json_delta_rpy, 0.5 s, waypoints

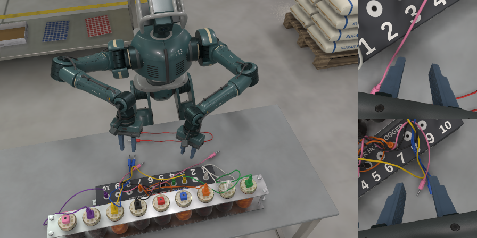R 513 -225 1024, 27 -9 -96, -37 -93 -1, 36. L 515 15 913, 15 -14 -98, -71 -71 -1, 36. Base. Camera 1271 -176 2050, -64 13 -76, 21 98 -1

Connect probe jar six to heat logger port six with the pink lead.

{"right": {"position": {"x": -29.8, "y": 16.4, "z": -43.4}, "rotation": {"roll": 2.8, "pitch": 8.0, "yaw": -3.7}}, "left": {"position": {"x": -15.6, "y": 60.9, "z": -0.5}, "rotation": {"roll": 23.7, "pitch": 21.7, "yaw": -12.0}}, "base": {"forward": 0.1, "left": 0.1, "turn_left": 0.0}}
